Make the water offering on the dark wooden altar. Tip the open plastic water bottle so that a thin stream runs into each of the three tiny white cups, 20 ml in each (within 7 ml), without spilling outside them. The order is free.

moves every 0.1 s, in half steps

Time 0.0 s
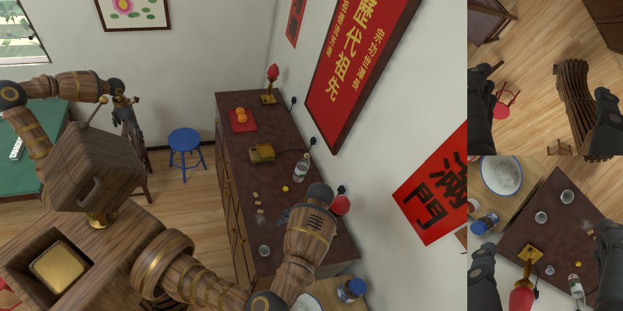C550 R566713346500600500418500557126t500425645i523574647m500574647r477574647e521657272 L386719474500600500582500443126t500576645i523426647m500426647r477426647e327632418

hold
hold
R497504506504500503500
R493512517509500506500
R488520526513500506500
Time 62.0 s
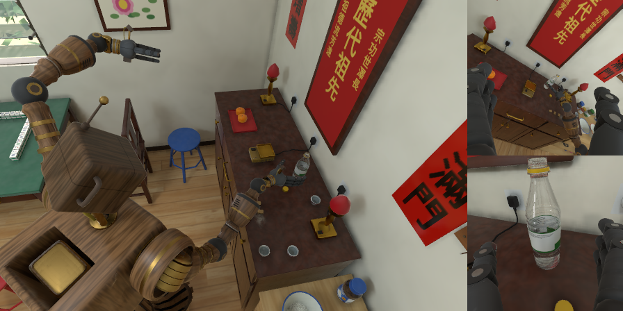C550 R585764448583519553554500416126t500425646i523574647m500574647r477574647e490780351 L421649518596524510522448417126t500576645i523426647m500426647r477426647e333639433

R451464468
R465472476
R478484486
R491492494
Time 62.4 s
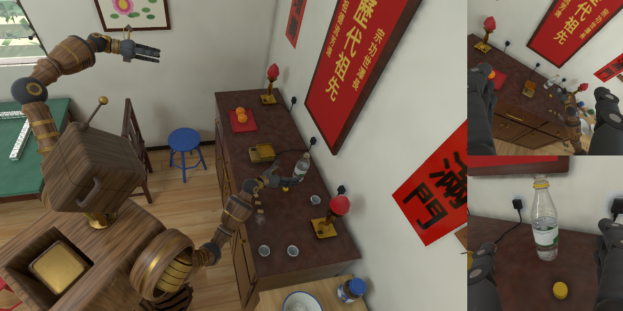C550 R577758443583519553554500416126t500425645i523574647m500574647r477574647e484784349 L421649518596524510522448417126t500576645i523426647m500426647r477426647e333639433

R498498498
hold
hold
hold
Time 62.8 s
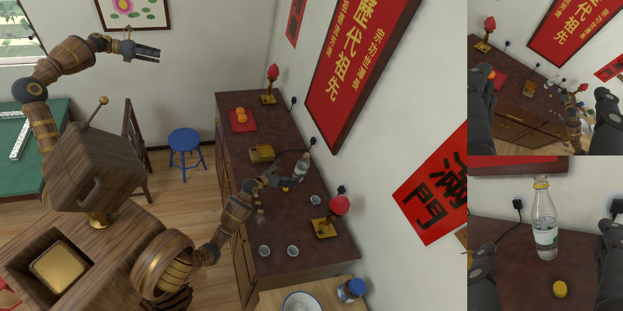C550 R577757443583519553554500416126t500425645i523574647m500574647r477574647e484784349 L421649518596524510522448417126t500576645i523426647m500426647r477426647e333639433

hold
hold
hold
hold
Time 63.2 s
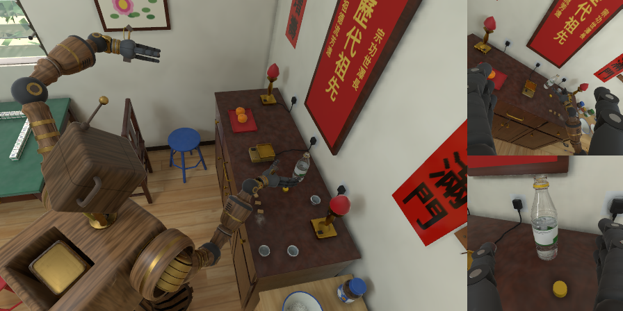C550 R577758443583519553554500416126t500425645i523574647m500574647r477574647e484784349 L421649518596524510522448417126t500576645i523426647m500426647r477426647e333639433

hold
hold
hold
hold
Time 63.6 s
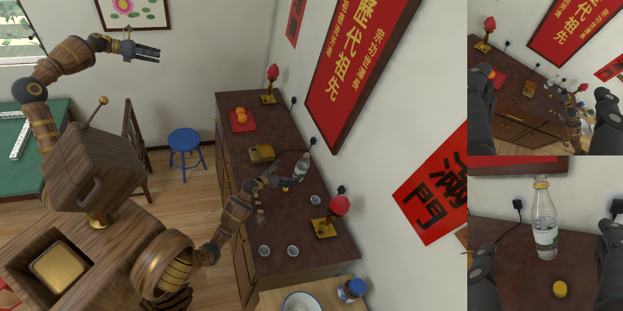C550 R577757443583519553554500416126t500425645i523574647m500574647r477574647e484784349 L421649518596524510522448417126t500576645i523426647m500426647r477426647e333639433

hold
hold
hold
hold
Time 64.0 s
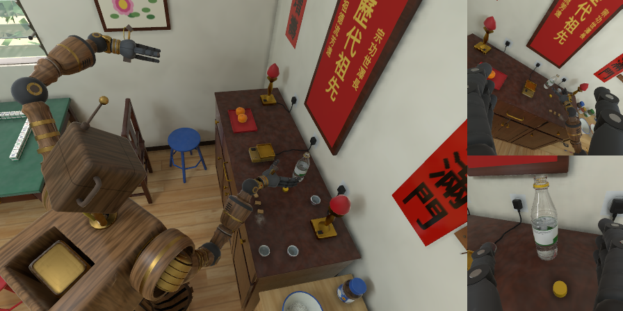C550 R577757443583519553554500416126t500425645i523574647m500574647r477574647e484784349 L421649518596524510522448417126t500576645i523426647m500426647r477426647e333639433

done
